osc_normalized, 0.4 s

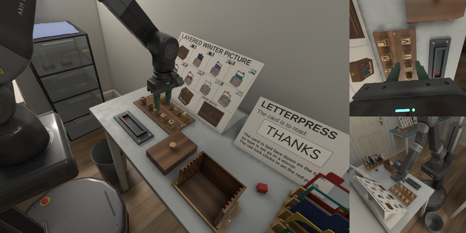R 518 -45 866, 0 0 -100, -99 -13 0, 41. Base. Camera 225 -503 1286, 46 59 -66, 82 -57 6

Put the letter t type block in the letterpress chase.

[0.007, -0.032, -0.161, 0.000, 0.000, 0.000, 0.26, 0.000, 0.000, 0.000]
